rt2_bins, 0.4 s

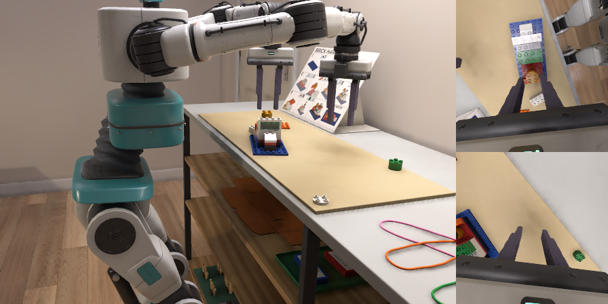R 568 -142 955, 0 0 -100, 65 -76 0, 45. L 401 -11 980, 0 0 -100, -96 27 0, 38. Base. Camera -67 -1140 1204, 28 91 -29, 96 -29 1

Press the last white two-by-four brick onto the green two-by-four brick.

0 99 175 136 127 129 100 165 176 185 136 128 128 122 101 128 128 128
